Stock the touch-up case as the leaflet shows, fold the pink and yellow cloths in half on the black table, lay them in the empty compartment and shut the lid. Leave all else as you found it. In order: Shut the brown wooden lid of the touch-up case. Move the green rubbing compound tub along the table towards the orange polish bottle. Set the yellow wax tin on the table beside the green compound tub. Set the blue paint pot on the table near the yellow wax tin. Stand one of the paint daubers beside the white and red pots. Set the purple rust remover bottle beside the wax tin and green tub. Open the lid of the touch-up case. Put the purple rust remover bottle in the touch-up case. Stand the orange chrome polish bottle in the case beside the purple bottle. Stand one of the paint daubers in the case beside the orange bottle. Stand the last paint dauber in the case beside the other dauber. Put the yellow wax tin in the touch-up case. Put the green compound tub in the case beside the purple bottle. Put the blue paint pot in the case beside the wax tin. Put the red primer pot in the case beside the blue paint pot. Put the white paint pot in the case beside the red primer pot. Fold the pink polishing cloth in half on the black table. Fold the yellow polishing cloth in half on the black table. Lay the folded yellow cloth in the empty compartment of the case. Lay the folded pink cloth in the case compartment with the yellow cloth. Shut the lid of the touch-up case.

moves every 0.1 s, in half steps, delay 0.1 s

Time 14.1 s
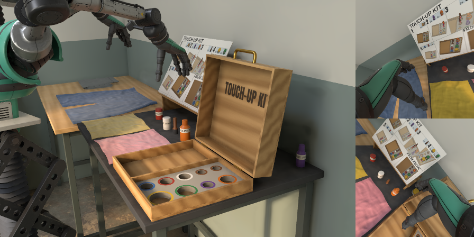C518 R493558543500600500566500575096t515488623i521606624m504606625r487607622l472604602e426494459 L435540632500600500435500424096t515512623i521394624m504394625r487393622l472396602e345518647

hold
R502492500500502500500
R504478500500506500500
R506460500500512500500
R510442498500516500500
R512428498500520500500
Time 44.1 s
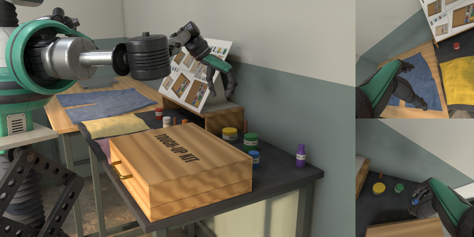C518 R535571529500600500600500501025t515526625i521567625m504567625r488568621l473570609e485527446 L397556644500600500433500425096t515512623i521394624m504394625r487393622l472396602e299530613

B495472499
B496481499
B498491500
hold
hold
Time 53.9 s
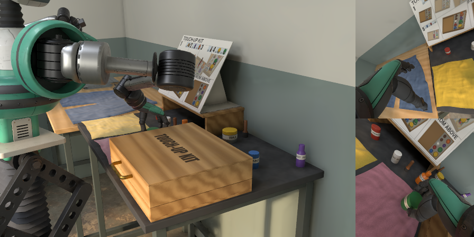C518 R473613552499600500581500558042t515519624i521577625m504576625r488571621l472573609e499540468 L404556634500600500433500425096t515512623i521394624m504394625r487393622l472396602e307530603

R500504500
R500506500
R498506500
R500504500
R500504498
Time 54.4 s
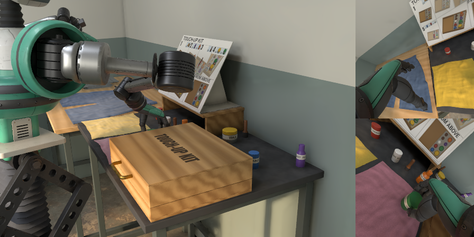C518 R473615552499600500581500558042t515519624i521577625m504576625r488571621l472573609e499541468 L404556634500600500433500425096t515512623i521394624m504394625r487393622l472396602e307530603

R500506498500500498500
R500506500
R500504500
R500504500
R498506500
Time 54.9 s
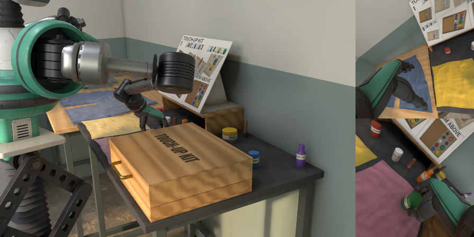C518 R473616552500600500581500558042t515519624i521577625m504576625r488571621l472573609e499542469 L404556634500600500433500425096t515512623i521394624m504394625r487393622l472396602e307530603

R500498500
R500498500
hold
Rt500511498
hold
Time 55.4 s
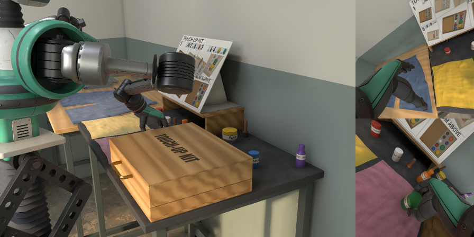C518 R473616552500600500581500558041t515520624i521577625m504576625r488571621l472573609e499542469 L404556634500600500433500425096t515512623i521394624m504394625r487393622l472396602e307530603

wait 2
R498500500t500505500i500497500m500498500
Rt500499500i500501500m500501500
Rr500501500l500501500
Rt500499500i500502500m500502500r500502500l500502500
Rt500498500i500502500m500502500r500503500l500503500
Rt500497500i500503500m500503500r500504500l500504500
Rt500492500i500506500m500506500r500511500l500512500
Ri500504500r500510500
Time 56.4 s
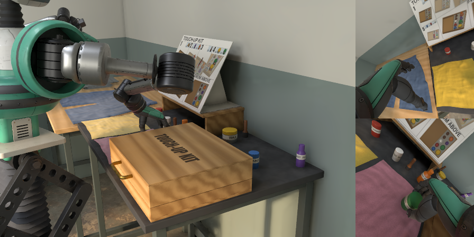C518 R473616552500600500581500558048t515516624i521580626m504579625r488575621l472576609e499542469 L404556634500600500433500425096t515512623i521394624m504394625r487393622l472396602e307530603

hold
hold
hold
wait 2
R500488500t500497500i500503500m500503500r500503500l500503500
R500472498t500492500i500508500m500508500r500508500l501505499
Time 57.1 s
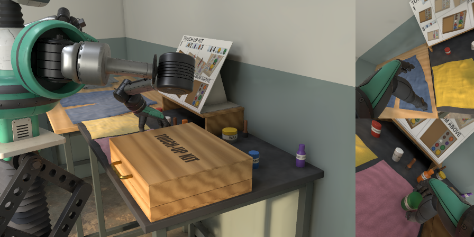C518 R473616552500600500581500558059t515510624i521584626m504584625r488584621l472587609e499542469 L404556634500600500433500425096t515512623i521394624m504394625r487393622l472396602e307530603

R500454498r500508500l501504499
R500440498l500504499
R502430500
R504428500e502466492
R514434500
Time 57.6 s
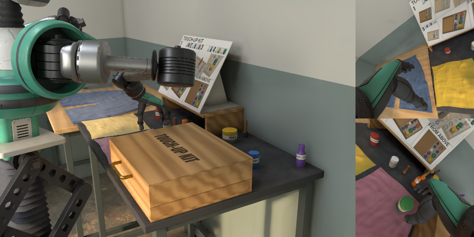C518 R474602552500600501581499558075t514502624i521592626m504592625r488593621l473593608e499538467 L404556634500600500433500425096t515512623i521394624m504394625r487393622l472396602e307530603

R526442501
R540454499500508502500
R552464500502518502500
R564476498502522502500
R574484498504522502500
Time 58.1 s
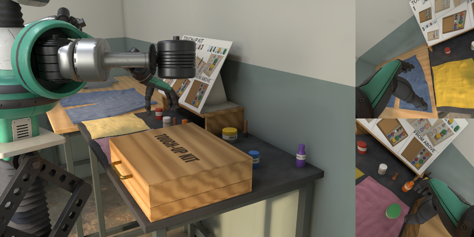C518 R483590552499600501586500552075t514502624i521592626m504592625r488593621l473593608e499532462 L404556634500600500433500425096t515512623i521394624m504394625r487393622l472396602e307530603

R580492498504522502500
R582494500502522500500
R582498500502522500500e500494494
R580500502504522500500e500494498
R580504506504520500500e500498504
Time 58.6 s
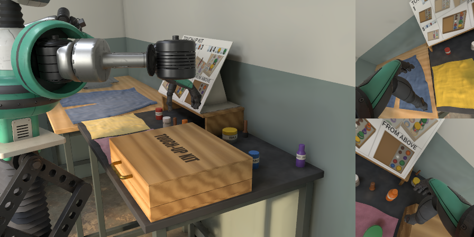C518 R504588552498600504594500534075t514502624i521592626m504592625r488593621l473593608e499531458 L404556634500600500433500425096t515512623i521394624m504394625r487393622l472396602e307530603

R578508510504516500500
R578514512504512500500
R578516514504510500500
R579520518506508500500
R579524520506508500500
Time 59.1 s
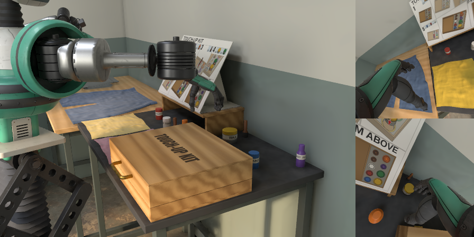C518 R524591555498600507598500522075t514502624i521592626m504592625r488593621l473593608e499532460 L404556634500600500433500425096t515512623i521394624m504394625r487393622l472396602e307530603

R577530520506510500500
R571536520504510500500
R559540518504508500500e499512534
R546546513e499512530
R530558509502502498500e497518524
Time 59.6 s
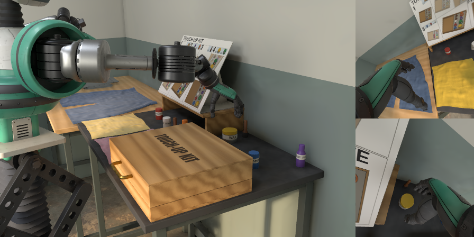C518 R542601560497599511599501514075t514502624i521592626m504592625r488593621l473593608e499535468 L404556634500600500433500425096t515512623i521394624m504394625r487393622l472396602e307530603

R518568507502502498500
R508566504
R504556502
R500540502
R500526500
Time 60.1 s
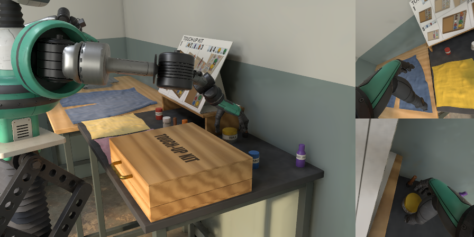C518 R546616562498599512599500514075t514502624i521592626m504592625r488593621l473593608e498541473 L404556634500600500433500425096t515512623i521394624m504394625r487393622l472396602e307530603

R500512500
hold
hold
Rt501504500i500498500m500497500r500497500l500497501
Rt501510500i500493500m500492500r500491500l500491501
Rt500513500i500489500m500488500r500488500l500489501
